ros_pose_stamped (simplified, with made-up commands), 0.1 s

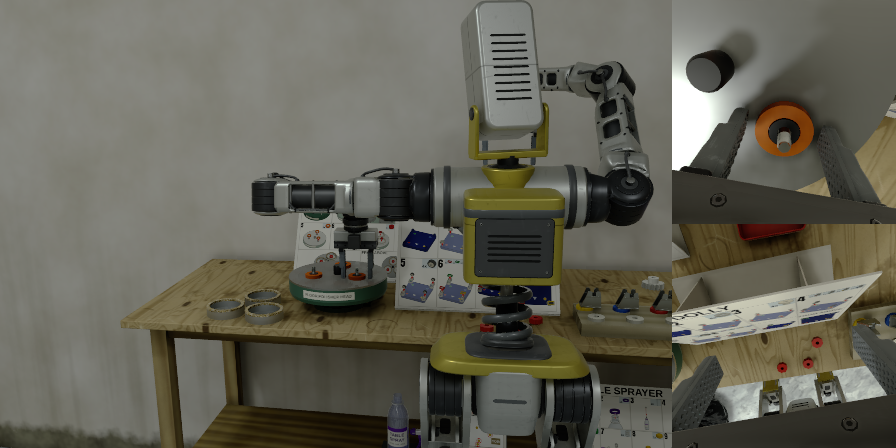R 478 -42 382, 1 0 -100, 0 -100 0, 110. L 362 353 100, 0 0 -100, 0 -100 0, 60. Base. Camera -1278 116 594, 96 17 -21, 17 -99 -3
right_pose: {position: {x: 0.4781, y: -0.0419, z: 0.3820}, orientation: {x: -1.000, y: 0.000, z: -0.004, w: 0.001}}
right_gripper: {position: 0.1100}
left_pose: {position: {x: 0.3620, y: 0.3531, z: 0.0997}, orientation: {x: -1.000, y: -0.001, z: 0.001, w: 0.001}}
left_gripper: {position: 0.0596}
base: {forward: 0.0000, left: 0.0000, turn_left: 0.000}

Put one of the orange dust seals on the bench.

left_pose: {position: {x: 0.3620, y: 0.3531, z: 0.0996}, orientation: {x: -1.000, y: 0.004, z: 0.001, w: 0.001}}
left_gripper: {position: 0.0406}
